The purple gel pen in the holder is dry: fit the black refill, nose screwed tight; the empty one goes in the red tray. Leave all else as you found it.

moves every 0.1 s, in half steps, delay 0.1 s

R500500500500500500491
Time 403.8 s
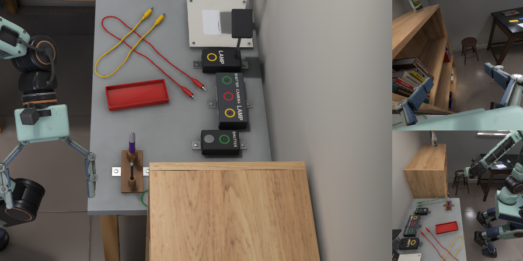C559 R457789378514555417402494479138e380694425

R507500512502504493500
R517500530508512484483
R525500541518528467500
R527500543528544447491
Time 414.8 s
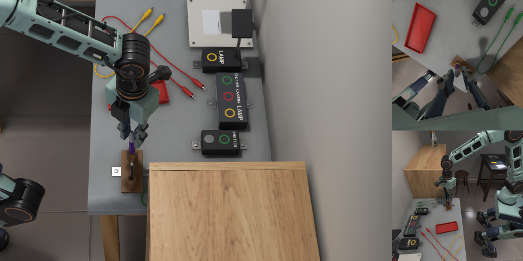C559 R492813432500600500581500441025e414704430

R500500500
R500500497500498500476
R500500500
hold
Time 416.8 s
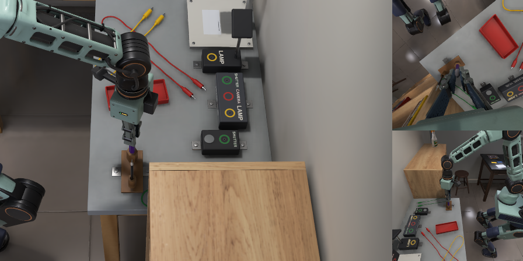C559 R492813432500600500511500599014e415704421

R500498500502390499500
R500498500500388500500
R500500500500388500500
R500500500500390500500
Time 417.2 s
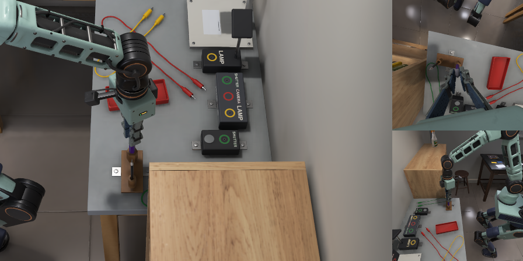C559 R492813432500600500434500575014e415704417

R500500500500390500500
R500500500502392499500
R500500500502390499500
R500500500500390500500
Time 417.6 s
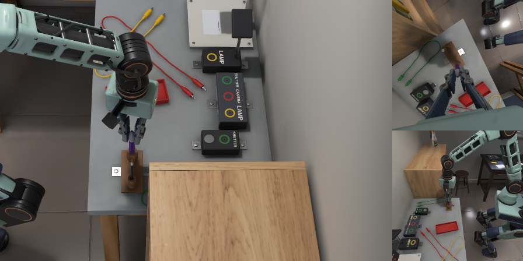C559 R492813432500600500401500512014e415705414

R501500502500390500500
R501500502500390500500e505510466
R500498500502392499500
R500498500503396500500
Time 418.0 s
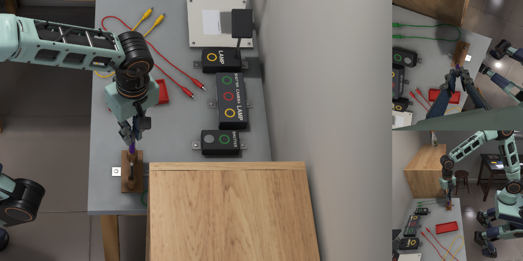C559 R492813432500600499424499435014e417706408

R500500500503418500500
R501500502500444500511
R501500502500470500500
hold
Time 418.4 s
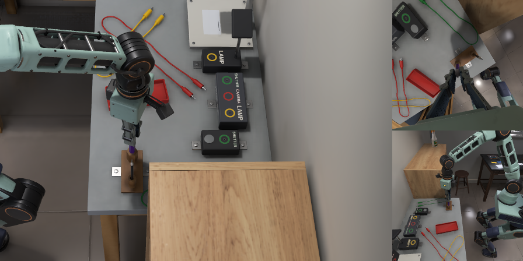C559 R492813432500600499469499405016e417708403

hold
hold
hold
R499500498500534500500
